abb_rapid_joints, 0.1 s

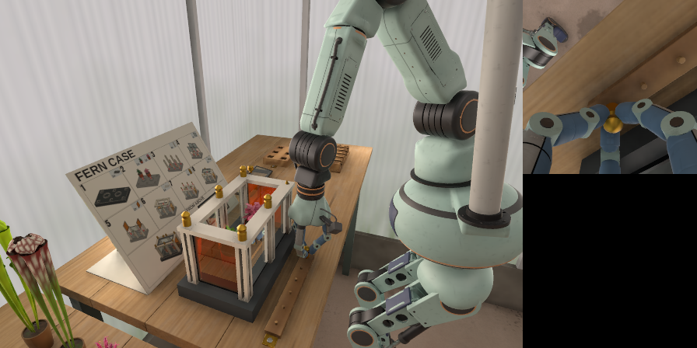R joints -49 29 123 -19 22 46, 236 308 38, 0 0 -100, 94 35 0, 8, tips 0 -9 145, 12 8 145, -11 7 146. Torso joints 250. Base. Camera 99 879 504, 37 -83 -42, -92 -40 -2
MoveAbsJ [-49.0,29.3,123.5,-18.7,22.3,45.6], vmax, fine, tool0;
g_MoveTo 8.2;
Set_thumb [0.0,-9.1,145.2];
Set_index [11.9,7.5,145.3];
Set_middle [-11.3,6.7,145.8];
Set_torso [250.1];
Set_base [0.0,0.0,0.0];

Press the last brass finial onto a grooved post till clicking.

MoveAbsJ [-49.2,27.7,123.6,-17.7,23.7,44.6], vmax, fine, tool0;
g_MoveTo 41.6;
Set_thumb [0.0,23.9,118.2];
Set_index [-28.1,-15.5,103.3];
Set_middle [28.7,-17.3,101.8];
Set_base [-0.1,0.0,0.0];
